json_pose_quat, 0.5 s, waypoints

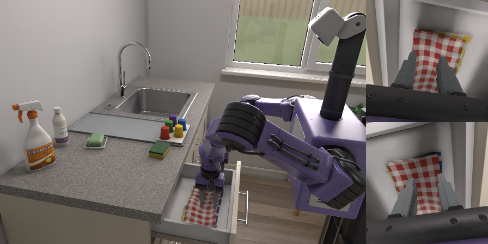R 385 -133 861, -4 0 -100, -100 2 4, 36. L 389 55 863, -3 0 -100, 100 -2 -3, 36. Base. Camera 331 902 1555, 18 -90 -41, -98 -21 4
{"right": {"position": [0.385, -0.133, 0.861], "rotation": [0.014, 0.701, -0.713, -0.012], "gripper": 0.036}, "left": {"position": [0.389, 0.055, 0.863], "rotation": [0.011, -0.714, -0.700, 0.011], "gripper": 0.036}, "base": [0.000, 0.000, 0.000]}

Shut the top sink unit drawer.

{"right": {"position": [0.387, -0.135, 0.877], "rotation": [0.010, 0.700, -0.714, -0.008]}, "left": {"position": [0.391, 0.055, 0.877], "rotation": [0.008, -0.714, -0.700, 0.007]}}
